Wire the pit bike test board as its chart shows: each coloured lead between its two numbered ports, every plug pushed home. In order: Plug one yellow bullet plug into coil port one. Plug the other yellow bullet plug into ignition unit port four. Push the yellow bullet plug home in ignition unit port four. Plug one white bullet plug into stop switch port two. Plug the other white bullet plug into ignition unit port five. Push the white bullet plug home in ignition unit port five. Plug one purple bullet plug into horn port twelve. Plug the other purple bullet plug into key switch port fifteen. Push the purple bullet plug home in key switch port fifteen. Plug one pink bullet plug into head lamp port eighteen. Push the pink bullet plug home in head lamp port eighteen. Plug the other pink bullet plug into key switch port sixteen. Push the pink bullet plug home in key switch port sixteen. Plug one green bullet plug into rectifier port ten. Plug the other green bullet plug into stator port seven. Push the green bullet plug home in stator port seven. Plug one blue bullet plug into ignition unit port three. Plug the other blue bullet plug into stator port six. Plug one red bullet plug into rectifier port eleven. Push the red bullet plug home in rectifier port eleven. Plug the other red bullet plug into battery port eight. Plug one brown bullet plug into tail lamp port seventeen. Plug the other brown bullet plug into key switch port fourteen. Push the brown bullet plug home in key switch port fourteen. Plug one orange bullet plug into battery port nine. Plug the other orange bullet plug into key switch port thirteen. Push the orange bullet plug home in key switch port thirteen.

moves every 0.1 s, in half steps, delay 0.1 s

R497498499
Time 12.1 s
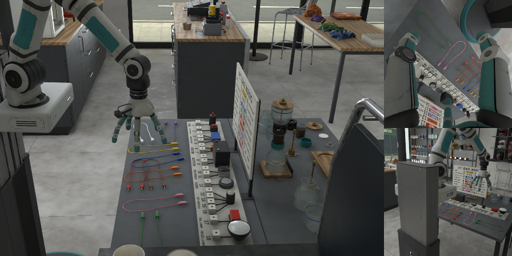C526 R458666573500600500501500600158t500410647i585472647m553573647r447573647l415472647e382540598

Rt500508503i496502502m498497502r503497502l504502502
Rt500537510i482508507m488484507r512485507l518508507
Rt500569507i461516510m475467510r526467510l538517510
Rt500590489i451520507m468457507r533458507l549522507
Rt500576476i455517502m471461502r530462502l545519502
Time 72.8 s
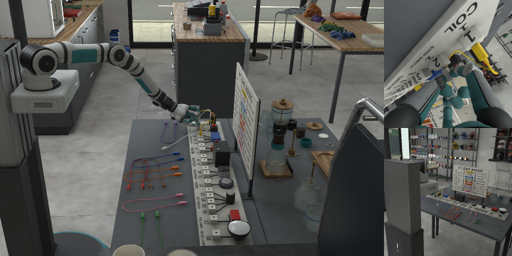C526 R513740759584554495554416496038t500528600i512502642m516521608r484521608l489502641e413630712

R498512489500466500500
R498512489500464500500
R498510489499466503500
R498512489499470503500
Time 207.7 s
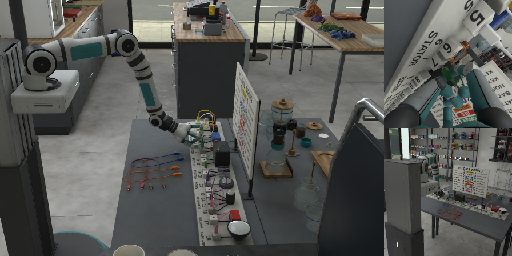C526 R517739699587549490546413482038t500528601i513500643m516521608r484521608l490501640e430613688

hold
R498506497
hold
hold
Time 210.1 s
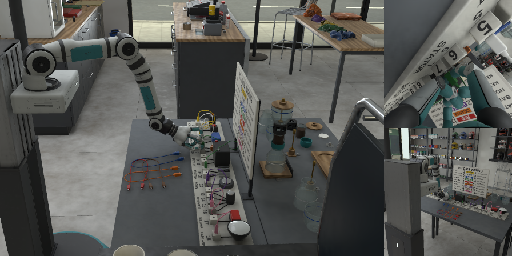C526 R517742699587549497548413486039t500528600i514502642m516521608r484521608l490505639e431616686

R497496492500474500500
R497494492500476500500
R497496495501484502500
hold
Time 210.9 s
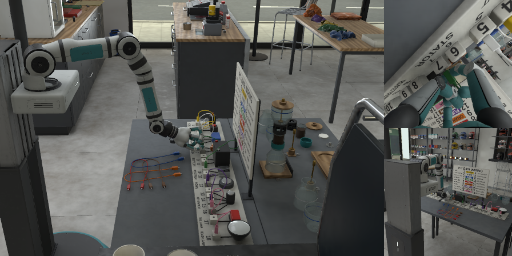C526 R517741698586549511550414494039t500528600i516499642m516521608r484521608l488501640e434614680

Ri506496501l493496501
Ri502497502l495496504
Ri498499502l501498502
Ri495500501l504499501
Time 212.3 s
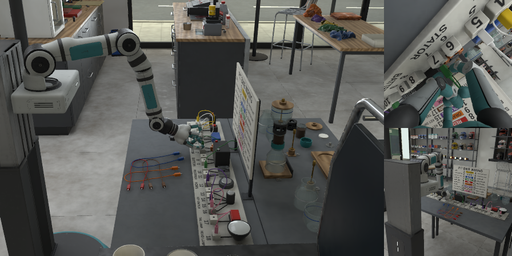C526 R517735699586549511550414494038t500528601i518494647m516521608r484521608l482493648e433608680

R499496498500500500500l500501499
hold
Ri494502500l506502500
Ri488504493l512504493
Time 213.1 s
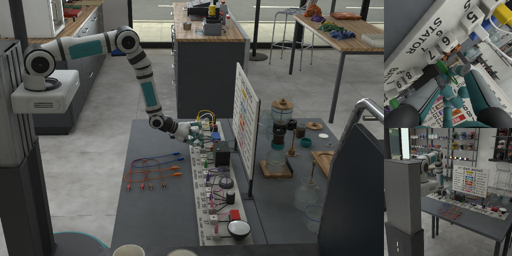C526 R517735699586549511550413494038t500528600i510498643m516521608r484521608l490498643e433607680

Rt500500499i488501492
Rl512501492
hold
hold
R497504499
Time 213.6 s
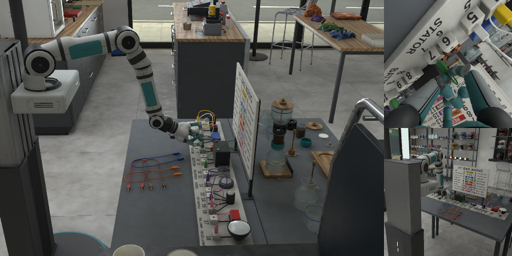C526 R517735699586549511550413494039t500528599i510498643m516521608r484521608l490498643e433607680

R497512499500498500500
R496516498500488500500
R494518494500478500500
R493520493499480503500
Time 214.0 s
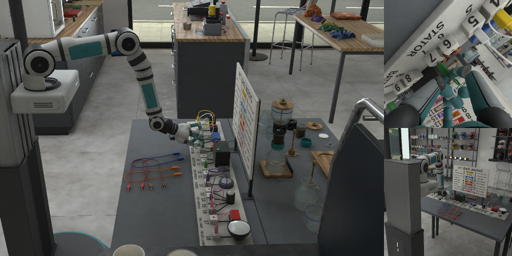C526 R517737699586548518549413498038t500528600i511503642m516521608r484521608l490504642e434610677

R494520494
R494518499501516502500i487494494l511494495
R492518503501538502500i488492495l510493496
R491518504499538503500t500500501
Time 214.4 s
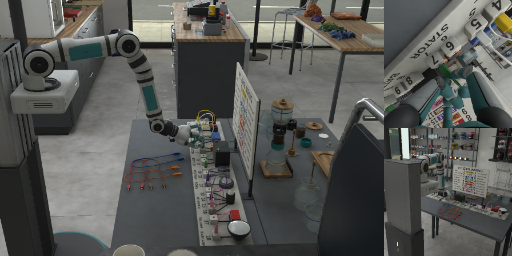C526 R517738699587548514549413495039t500528599i511506642m516521608r484521608l490506641e434611678

R494514502498524501500
R495514496499500503500l511492495
R497514492499478503500
R497514492499480503500
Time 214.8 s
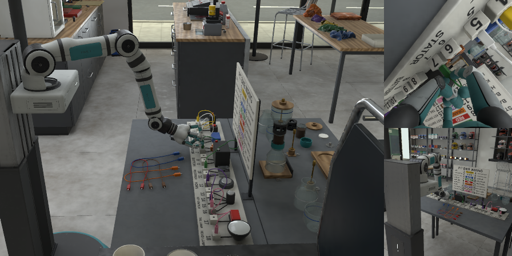C526 R517739699587548508548413492038t500528600i511506641m516521608r484521608l490506641e433612682

hold
hold
Ri505498500l494498500
Ri506498500
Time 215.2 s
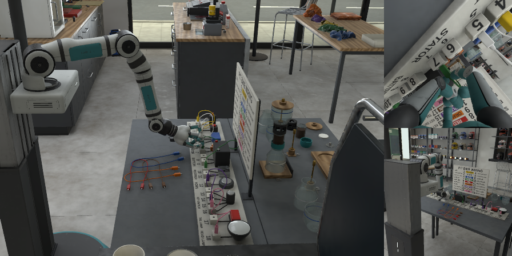C526 R517739699587548511549413494039t500528600i511507640m516521608r484521608l489506640e433612681

hold
Ri504494500l495497500
Ri506493502l493494503
Ri505492504l494492505
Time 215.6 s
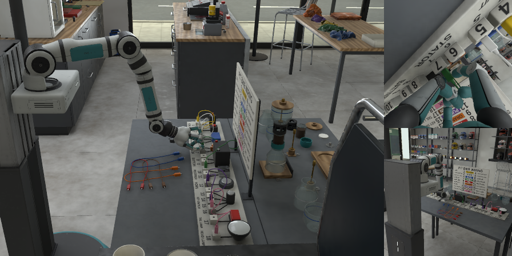C526 R517741699587549511550413494039t500528600i517503640m516521608r484521608l483503640e433613681

Ri501494503l499494503
Ri498496502l502496502
Rt500500499i498497502l502497502
Ri500498502
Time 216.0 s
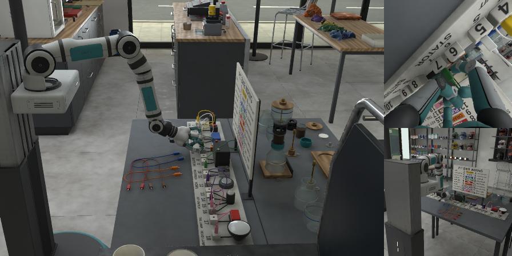C526 R516741699586549511550413494039t500528600i519496644m516521608r484521608l481496645e433613681

Ri501499502
hold
R496496498t500500501
R486490497498500501500
R475480495501500504500
R460468493509506511500
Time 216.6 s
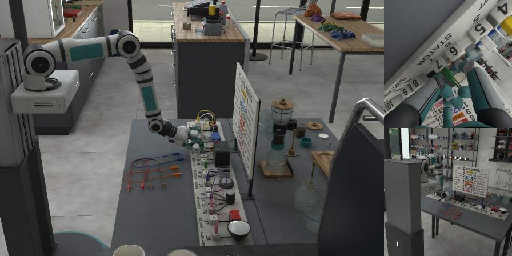C526 R515740699586549511550414495039t500528600i520494647m516521608r484521608l481494646e433612681

R451464492522512514500
R456470491534522516500t500500499
R466478492544530519500
R470484494547534520500
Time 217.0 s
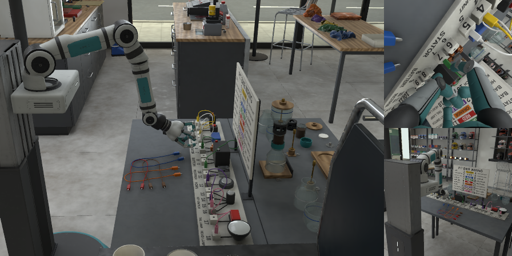C526 R506734697582556511557421477039t500528600i520494647m516521608r484521608l481494646e431600681

R471486493547536517500
R471490493547536517500
R472492494545536518500
R472492494545538518500
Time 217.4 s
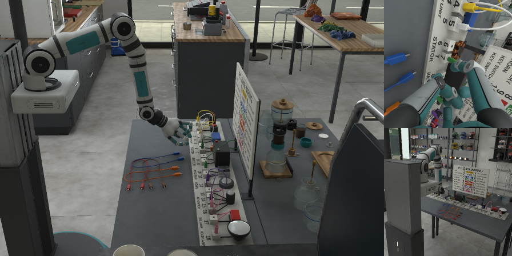C526 R500731696577563511555445437039t500528599i520494647m516521608r484521608l481494646e429593680

R472494494544540519500
R475494495543540517500
R472496494543542517500
R472496494541542518500
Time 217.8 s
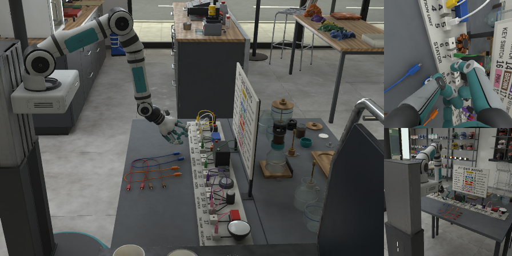C526 R494731695571570512537478410038t500528600i520494647m516521608r484521608l481494646e427588679

R472498494540542517500
R473498496540544517500
R473498496538546518500
R473500496537546519500
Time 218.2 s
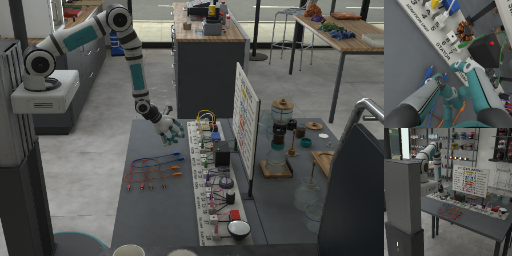C526 R487731695564576512501514401039t500528599i520494647m516521608r484521608l481494646e425583678

R472500497535546517500
R471500495535548517500
R471504495534548518500
R473508496533548517500
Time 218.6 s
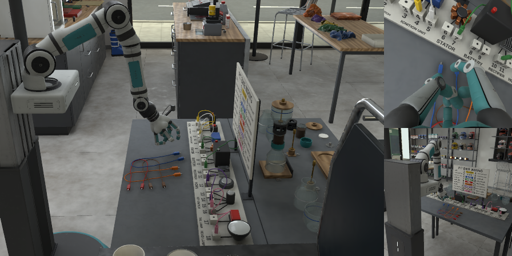C526 R482731694558581511468535412038t500528600i520494647m516521608r484521608l481494646e424581678

R473510496531550518500
R474514498529550519500
R477518498528548517500
R482520498523542513500
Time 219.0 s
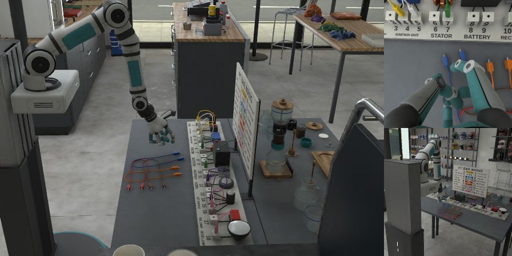C526 R476734694550586510434546440039t500528599i520494647m516521608r484521608l481494646e424581678

R486518497517534511500
R489514498511522509500
R492508498508514504500
hold
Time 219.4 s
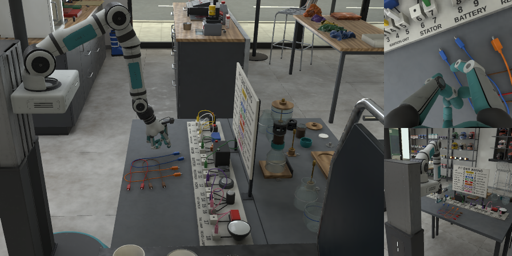C526 R473738694545589510418545466038t500528600i520494647m516521608r484521608l481494646e425583679

hold
hold
R510506501
R525514505
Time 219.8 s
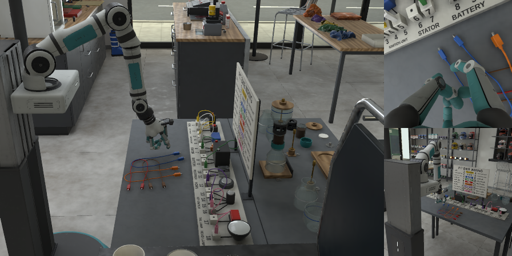C526 R473739694545589510417546469039t500528599i520494647m516521608r484521608l481494646e425584679

R537524509
R543532510501498502500
R532536508
R519532504
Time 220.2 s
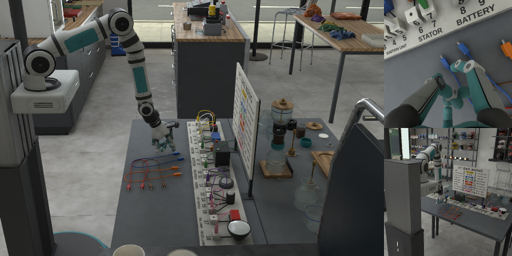C526 R480744696544589510417545468038t500528600i520494647m516521608r484521608l481494646e428590679

R508522502
R503514501
hold
hold
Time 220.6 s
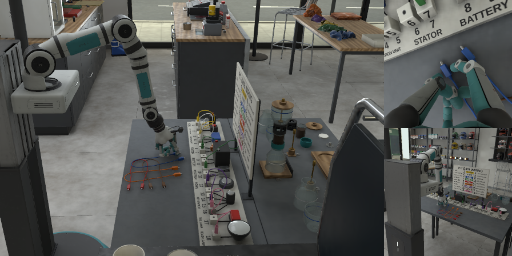C526 R483750697544589511416545468039t500528599i520494647m516521608r484521608l481494646e430596680

hold
hold
R499498498503500501500
R499498498504500499500
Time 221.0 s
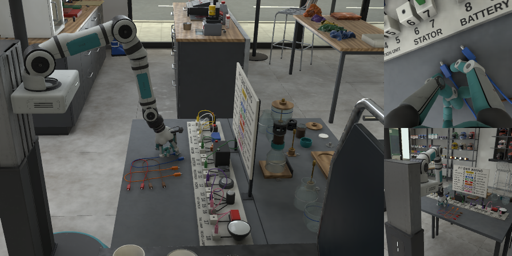C526 R483750697544589511417545468039t500528599i520494647m516521608r484521608l481494646e430596680

hold
hold
hold
Ri493502499l507502499
Ri488504493l512504493
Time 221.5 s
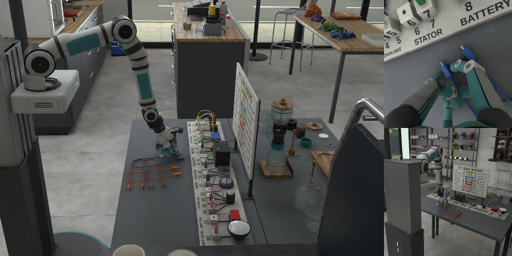C526 R483750697544589512417546469039t500528599i520494647m516521608r484521608l481494646e430596679

Ri488504493l512504493
Ri488503493l512504493
Ri488502492l512502492
Ri487500492
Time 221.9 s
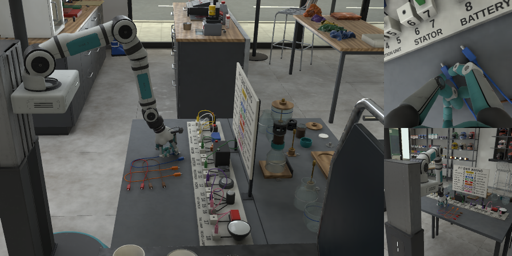C526 R483751697544589512417546469038t500528600i513498643m516521608r484521608l488498643e430596679

hold
Ri488500493
Rl512500493
hold
